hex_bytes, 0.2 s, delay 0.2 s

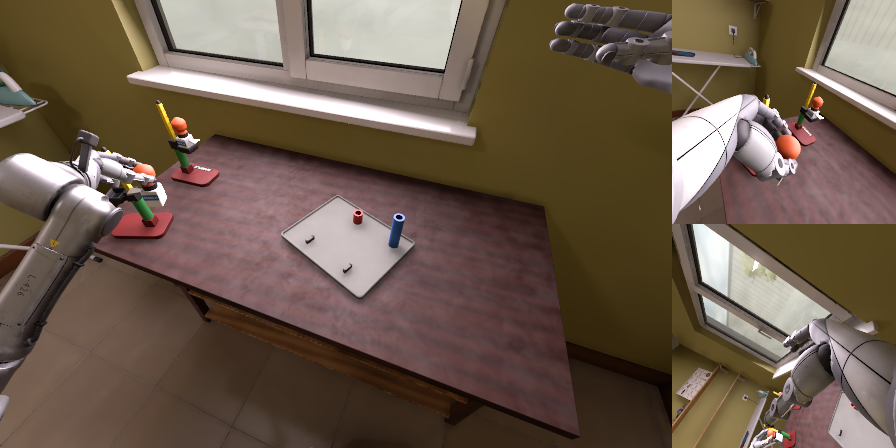R 283 82 376, -97 -8 21, 21 2 98, 104, tips 9 -10 133, 25 112 135, 7 113 135, -11 113 131. L -425 381 525, 40 67 62, 82 5 -58, 35, tips 14 -25 134, 25 -76 135, 7 -75 135, -11 -46 60. Base. Camera 623, 0 72 70, 100 0 0

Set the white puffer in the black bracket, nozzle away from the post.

8017FF8068008008000008008008008008008008008008008008008007736006F17557FB875CF18007F4800800800800800800800800800800800800800
